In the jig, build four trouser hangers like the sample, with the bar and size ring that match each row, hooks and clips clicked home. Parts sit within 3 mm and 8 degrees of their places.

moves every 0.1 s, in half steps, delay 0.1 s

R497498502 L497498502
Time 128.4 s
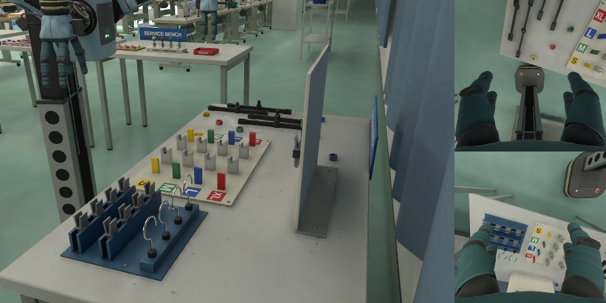C524 R409557477500600500502500600112t519434631i519566631m481566631r481434631e353504529 L485555641500600500498500400112t519566631i519434631m481434631r481566631e441511704

B503498497
B510493489
B519485477
R505504497 B527477466
B535471457
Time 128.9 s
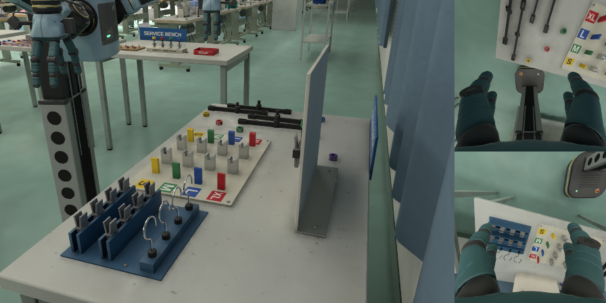C524 R405556471500600500507500600112t519434631i519566631m481566631r481434631e353505526 L489554632500600500493500400112t519566631i519434631m481434631r481566631e447511697

B541466450
B545462445
B547459441
B548459440
B548460441
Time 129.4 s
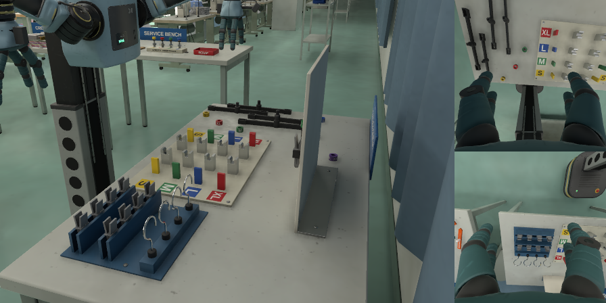C524 R392557442500600500527500596112t519434631i519566631m481566631r481434631e351505509 L507555582500600500473500404112t519566631i519434631m481434631r481566631e476511658

B545462444
B541465449
L497498507 B535471457
B528477466
B519484476
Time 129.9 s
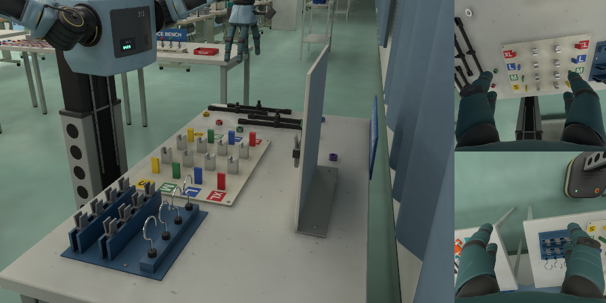C524 R373557418500600501545499589112t519434631i519566631m481566631r481434631e345504492 L513555534500600501455500411112t519566631i519434631m481434631r481566631e499511613

B510492488
L497498510
hold
hold
hold
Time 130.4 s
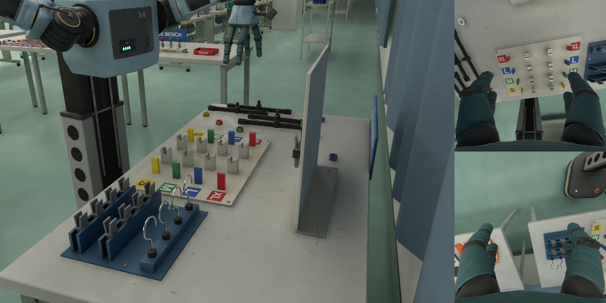C524 R369556417500600500548500588112t519434631i519566631m481566631r481434631e344504488 L513554528500600500452500412112t519566631i519434631m481434631r481566631e502511602

hold
hold
hold
hold
R519504516500492500500t500506500i500494500m500494500r500506500 L506508523t500494500i500506500m500506500r500494500
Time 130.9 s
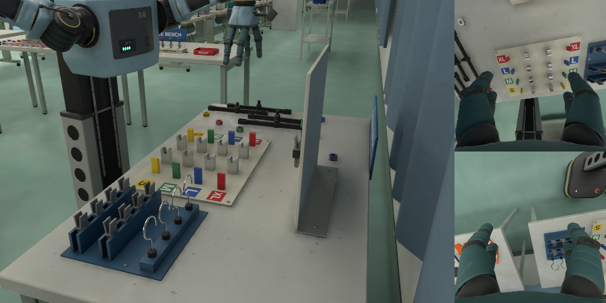C524 R369557415500600501548500588112t519434631i519566631m481566631r481434631e344504488 L513555526500600500452500412112t519566631i519434631m481434631r481566631e502511602

R539516524500484500500t500512500i500488500m500488500r500512500 L514520537500498500500t500488500i500512500m500512500r500488500
R563526534500472500500t500512500 L525532559t500488500i500512500m500512500r500488500
R576530541500464500500t500511500i500489500m500489500r500511500 L532540576500496500500t500489500i500511500m500511500r500489500
R582530547499458498500t500511500i500489500m500489500r500511500 L538546591500494500500t500489500i500511500m500511500r500489500
R584532548499454498500t500511500i500489500m500489500r500511500 L541550599500494500500t500489500i500511500m500511500r500489500
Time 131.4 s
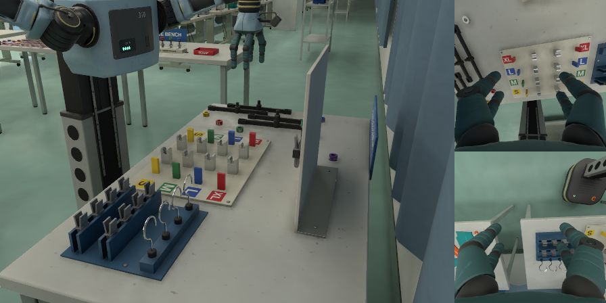C524 R380561421499600501532500595087t519449631i519552632m481552632r481448632e344504488 L517560536500600500453500411087t519551631i519448631m481448631r481552631e507513610

R585532547499454498500t500511500i500490500m500490500r500510500 L542554603500492500500t500489500i500511500m500511500r500489500
R585534547502454499500t500511500i500490500m500490500r500510500 L543558605t500489500i500511500m500511500r500489500
R585534547502454499500t500511500i500489500m500489500r500511500 L546560610501492502500t500489500i500511500m500511500r500489500
R585534547502454499500t500512500i500489500m500489500r500511500 L547560614501492502500t500488500i500511500m500511500r500489500
R587534546499454498500t500511499i500489499m500489499r500511499 L548562616500492500500t500488500i500512500m500512500r500488500e498530597
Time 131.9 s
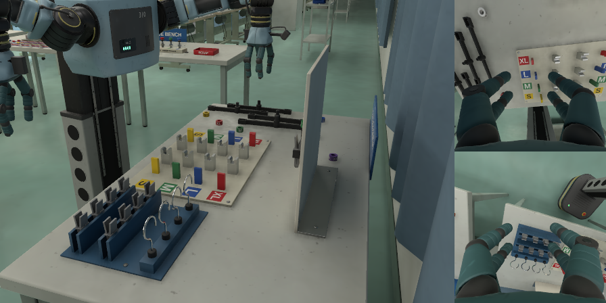C524 R399569430499600500499500600054t519467632i519537632m481537632r481463632e345506485 L527573558500600500458500409054t519534631i519464632m481464632r481536631e512519631

R585534547499454498500t500506499i500489499m500489499r500511499 L548562616500492500500t500489500i500512500m500512500r500488500e492528592
R585534547499454498500t500504500i500494500m500494500r500506500 L547566614500492500500t500494500i500507500m500507500r500493500e487530585
R584534546500454497500i500495500m500495500r500505500 L547568614i500506499m500506499r500494499e484534580
R585534547502454499500t500507499i500490498m500490498r500510498 L545572611502494499500t500496499i500506499m500506499r500494499e481532573
R585534547502454499500t500501500i500499500m500499500r500501500 L545578608502492499500t500491497i500513496m500513496r500487496
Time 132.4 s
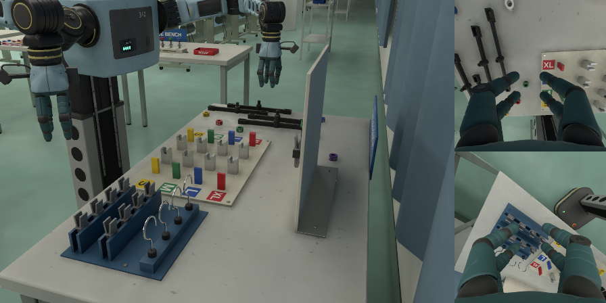C524 R417576439500600500465500594033t519476631i519525631m481525631r481475631e350512477 L538587582500600499463499407029t519522631i519476631m481476631r481524631e511526652

R585534547500454500500t500499500i500501500m500501500r500499500 L542586603502492499500t500500499i500502500m500502500r500498500
R584534546499454498500i500503501m500503501r500497501 L539592595500492500500t500503501
R583538544499454498500 L532598580500492500500
R582542542500454497500e572650463 L526600565500492500500
R579546542500454497500e581642476 L515590541
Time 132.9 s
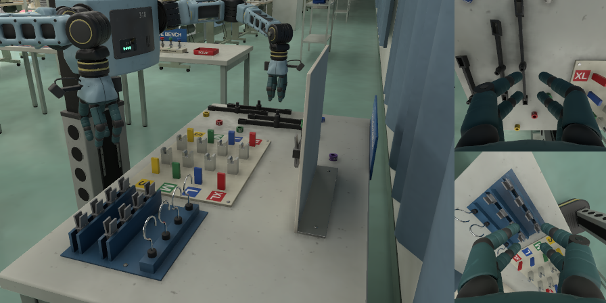C524 R436584448499600500435500576032t519476631i519524631m481524631r481476631e360530466 L547606601499600499469499405025t519521631i519480631m481480631r481520631e507533664

R579548542500454500500 L506574523i500499500
R577554543500454500500 L501550509
R571560541499454498500 L501528504
R559568534499456498500 L500512503
R543572526499460498500
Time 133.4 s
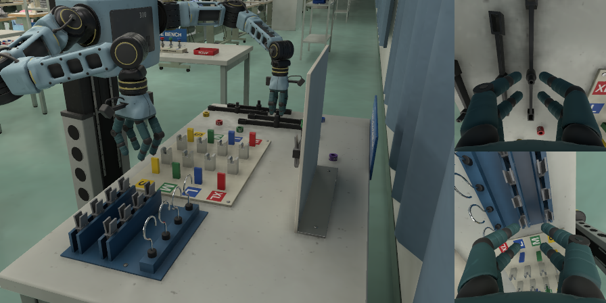C524 R453596456500600500413499550032t519476631i519524631m481524631r481476631e377555463 L549619605500600500470500405026t519521631i519479631m481480631r481520631e507538664

R526568516499468498500
R513558508499478498500
R503540505499488498500
R500524503
R498510501
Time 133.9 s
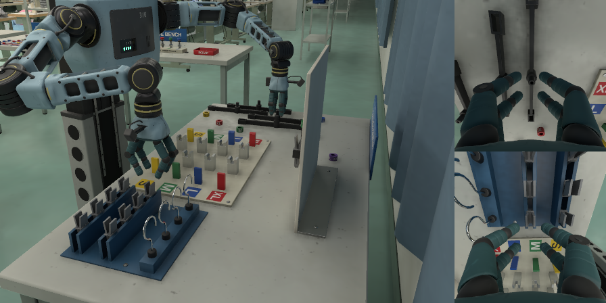C524 R458608459500600500405500532032t519476631i519524631m481524631r481476631e382562465 L549619605500600500470500405026t519521631i519479631m481480631r481520631e507538664

R498504501
R498500501500500500500
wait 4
R497498502 L496498501
hold
R496498501
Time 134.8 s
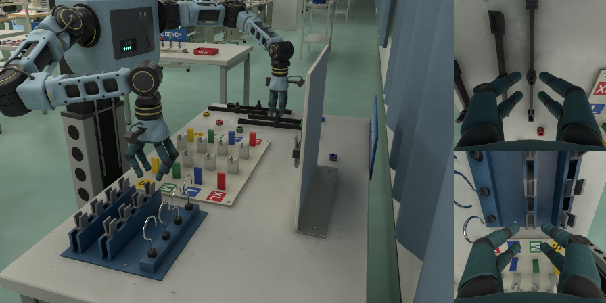C524 R458609459500600500405500532032t519476631i519524631m481524631r481476631e382562465 L549619605500600500470500405026t519521631i519479631m481480631r481520631e507538664

hold
hold
hold
R498516501 L497522500500498500500
R497532500 L497544500
R497538500 L497556500502498499500
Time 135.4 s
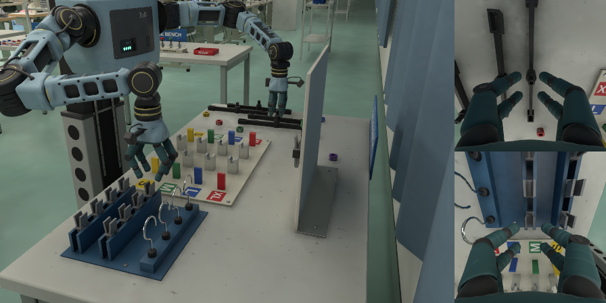C524 R457610459500600500405500532032t519476631i519524631m481524631r481476631e381562465 L549621605500600500471500404026t519521631i519479631m481480631r481520631e507538664

R498534501 L499552498
R498528501 L497540500
R498522501t500506500i500494500m500494500r500506500 L498528501t500494500i500505500m500505500r500495500
R497516502t500504500i500497499m500497499r500503499 L498518501
R498510501t500508497i500487496m500487496r500513496 Lt500494500m500505500
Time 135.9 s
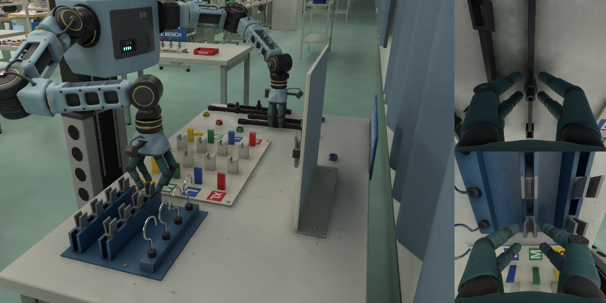C524 R457617459500600500405500532027t519479631i519522631m481522631r481478631e381564466 L549631605500600500471500404021t519518631i519481631m481482631r481519631e508542661

Rt500505500i500495500m500495500r500505500 L498504501t500494500i500505500m500505500r500495500
Lt500494500i500505500m500505500r500495500
Ri500499502m500499502r500501502 L498500501i500505500m500505500r500495500
Rt500503501i500497501m500497501r500503501 Li500505500m500504500r500496500
Rt500502499i500496499m500496499r500504499 Lt500494497i500507497m500508497r500493497
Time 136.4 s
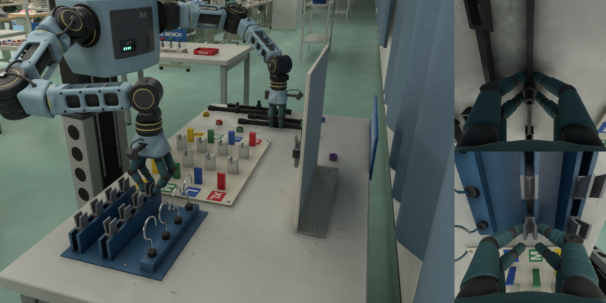C524 R457618459500600500405500532014t519485631i519516631m481516631r481484631e381564466 L549632605500600500471500404007t519510632i519488631m481488631r481512631e508542660

Rt500510496i500485494m500485494r500515494 Lt500488494i500516492m500516492r500485492
Rt500517492i500476487m500476488r500524488 L497486500500496500500t500487493i500517491m500517491r500483491e500490500
Rt500518491i500473485m500476486r500524486 L495460493500488500500t500489495i500516492m500516492r500485492e500480503
Rm500481489r500519489 L488438479500478500500t500487494i500519490m500519490r500482491
Rt500517493m500482490r500518490 L480428458500466500500t500485493i500522488m500521488r500479489
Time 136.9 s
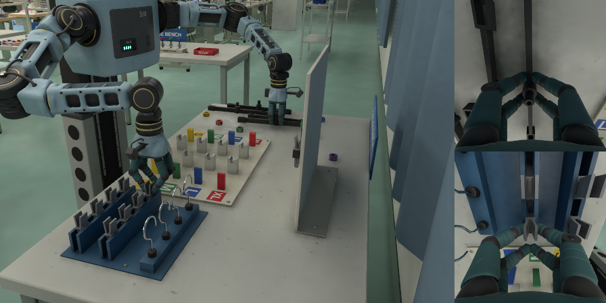C524 R457618459500600500405500532008t519488630i519512630m481505628r481495628e381564466 L548628604500600500475500403002t519508630i519490630m481490630r481509630e508541661

Ri500474486 L472432437500460500500m500522488
L466442421500456500500
Rt500516493i500475487m500483490r500517490 L462454412500454500500t500486493m500521488
Rt500514494i500477489m500485492r500515492 L459464409500454500500
Rt500513494i500479490m500487493r500513493 L459470404498454501500e520488434
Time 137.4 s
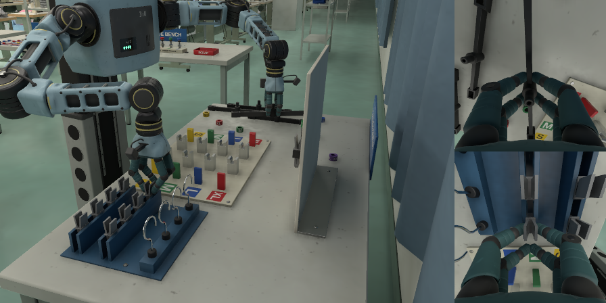C524 R457618459500600500405500532008t519489630i519513630m481505628r481495628e381564466 L542616590500600500505500400002t519508630i519490630m481491630r481509630e510537657

Rt500512495i500481491m500489494r500511494 L458474403498454501500e519484430
Rt500511496i500482492m500490495r500510495 L458480403500454500500
Rt500510496 L458482403500454500500
Ri500483493m500491496r500509496 L456486404500454500500
Rt500510496i500484493m500492496r500508496 L456488404497454500500
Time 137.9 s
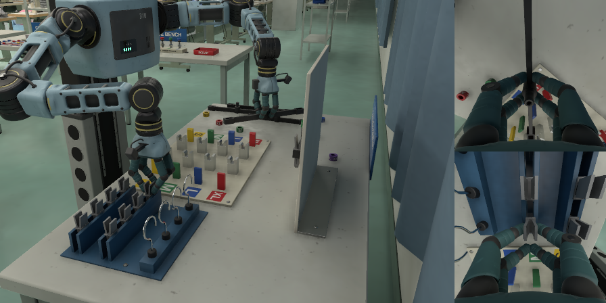C524 R457618459500600500405500532008t519488630i519513631m481506628r481494628e381565466 L533611569500600501539501408002t519508630i519490630m481491630r481509630e514534641

Rt500509496 L455492402497454500500
Ri500485493m500493496r500507496 L458492403498454501500
Ri500485494m500493497r500507497 L456492401500454500500
L458492403499454498500
Ri500483493m500492496r500508496 L455494402499454498500
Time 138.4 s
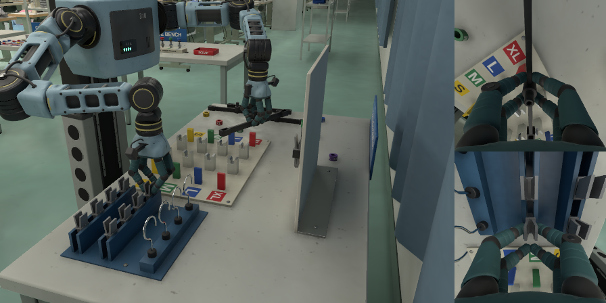C524 R457618459500600500405500532009t519488630i519513631m481506628r481494628e381565466 L524609547500600501567501426002t519508630i519490630m481491630r481509630e514535623

Rt500510496 L456494404497456500500
L457494405497456500500
L459494409497458500500
L464500418499460498500
L467508430500466500500
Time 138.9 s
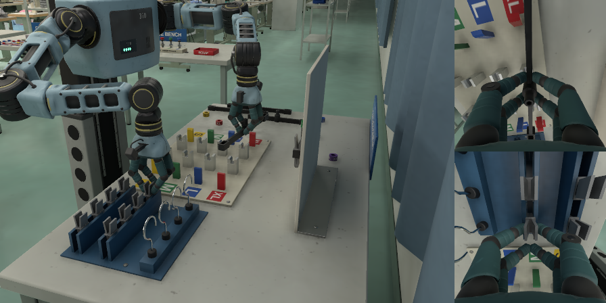C524 R457618459500600500405500532009t519488630i519513631m481506628r481494628e381565466 L515608526500600500588500452002t519508630i519490630m481491630r481509630e508536603

L474520447500472500500
L484530467497480500500
L492534486497486500500
L498526497
L498516501
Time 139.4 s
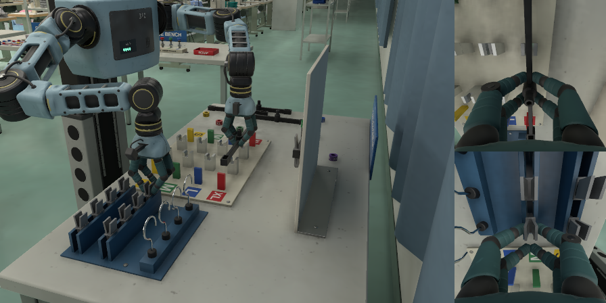C524 R457618459500600500405500532009t519488630i519513631m481506628r481494628e381565466 L511614517500600500595500468002t519508630i519490630m481491630r481509630e502540592

hold
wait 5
L501498504
hold
L499498506
hold
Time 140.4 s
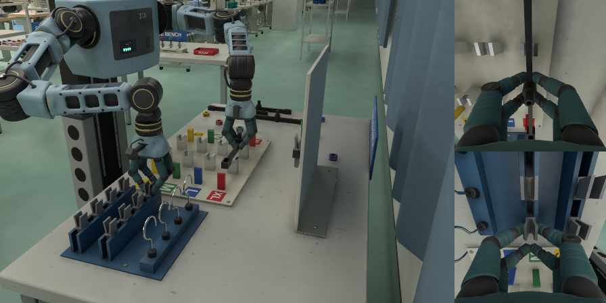C524 R457618459500600500405500532009t519488630i519513631m481506628r481494628e381565466 L511615517500600500595500468002t519508630i519490630m481491630r481509630e501542591

hold
Rt500509496
hold
L498500504500502500500t500487494r500480490
L498506504501504502500
Rt500510496i500482491m500491495r500509495 L495512503501506504500
Rt500511496m500490495r500510495 L497518502
